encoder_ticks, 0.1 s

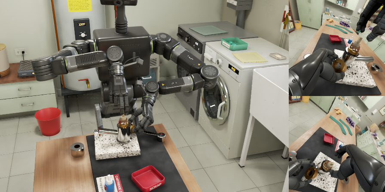R joints 100 34 -81 114 -117 95 -98, 476 -97 203, 0 0 -100, 100 -10 0, 52, tips 15 13 124, 24 80 125, 6 80 125, -10 40 66, -22 39 60. L joints 72 34 -97 125 5 -63 145, 433 -46 68, 20 -77 -61, -97 -25 0, 41, tips 21 -18 124, 25 -74 125, 7 -73 124, -10 -43 56, -22 -42 51. Torso joints 274. Base. Camera 1572 -306 850, -85 24 -47, 27 96 0
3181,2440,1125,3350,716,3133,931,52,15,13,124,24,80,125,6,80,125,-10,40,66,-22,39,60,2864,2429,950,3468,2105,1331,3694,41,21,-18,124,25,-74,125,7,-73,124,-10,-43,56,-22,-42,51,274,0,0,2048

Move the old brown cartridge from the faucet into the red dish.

3157,2444,1108,3359,688,3116,942,52,15,13,124,24,81,125,7,80,125,-10,40,66,-21,39,60,2860,2427,944,3463,2107,1330,3692,26,18,-49,115,22,-57,121,6,-59,120,-10,-43,56,-22,-42,51,273,0,0,2048
